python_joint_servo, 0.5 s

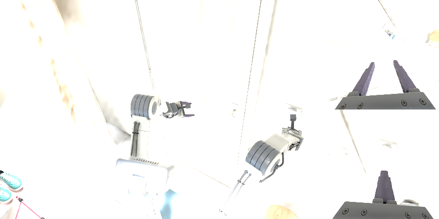R joints 11 34 97 84 19 76, 910 -232 1231, 74 18 -65, 27 -96 4, 0. L joints 18 30 118 121 24 -7, 819 270 1180, 74 -13 -66, -58 -63 -52, 55. Torso joints 901. Camera -47 -330 2388, 49 45 -75, 57 -81 -11
right.servo_j([0.198, 0.599, 1.688, 1.473, 0.326, 1.330])
right.gripper.move(0.000)
left.servo_j([0.311, 0.516, 2.063, 2.110, 0.413, -0.115])
left.gripper.move(0.055)
torso.move(0.901)

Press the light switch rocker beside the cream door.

right.servo_j([0.117, 0.842, 1.350, 1.393, 0.274, 1.468])
left.servo_j([0.164, 0.809, 1.807, 2.441, 0.405, -0.749])
left.gripper.move(0.047)
